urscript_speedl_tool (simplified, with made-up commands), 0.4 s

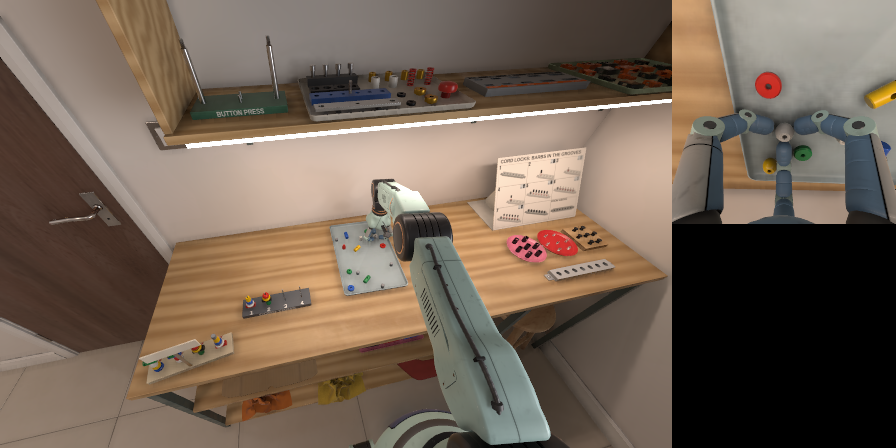R 164 766 685, 1 100 3, -95 0 30, 25, tips 0 -21 133, 18 11 133, -18 10 133. Base. Camera 774, 0 71 71, 100 0 0

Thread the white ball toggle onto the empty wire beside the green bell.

speedl(in_tool([0.000, 0.000, 0.000, 0.00, 0.00, 0.00]), a=5)
rq_move(228)
set_thumb([0.000, 0.013, 0.000])
set_index([-0.012, -0.008, 0.000])
set_middle([0.009, -0.004, 0.000])
set_base([0.000, 0.000, 0.000])
